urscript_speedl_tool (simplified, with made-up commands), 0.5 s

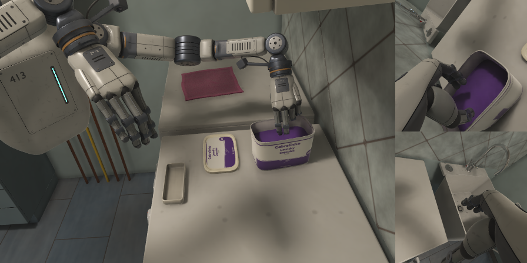R -156 314 458, 0 100 0, 70 0 -71, 96, tips 15 -12 123, 21 106 124, 4 106 125, -13 107 122, -28 104 102. L 181 567 740, 15 99 -1, 11 -1 99, 43, tips 15 -18 124, 24 -76 126, 6 -76 125, -10 -41 61, -22 -40 57. Camera 690, -7 61 79, 99 11 0

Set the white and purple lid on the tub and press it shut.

right: speedl(in_tool([0.000, 0.000, 0.000, 0.00, 0.00, 0.00]), a=5)
right: rq_move(0)
right: set_thumb([0.000, 0.000, 0.000])
right: set_index([0.000, 0.000, 0.000])
right: set_middle([0.000, 0.000, 0.000])
right: set_ring([0.000, 0.000, 0.000])
right: set_little([0.000, 0.000, 0.000])
left: speedl(in_tool([0.018, 0.002, -0.059, 0.02, 0.00, 0.11]), a=5)
left: rq_move(138)
left: set_thumb([0.000, 0.000, 0.000])
left: set_index([0.000, 0.000, 0.000])
left: set_middle([0.000, 0.000, 0.000])
left: set_ring([0.000, 0.000, 0.008])
left: set_little([0.000, -0.001, 0.002])
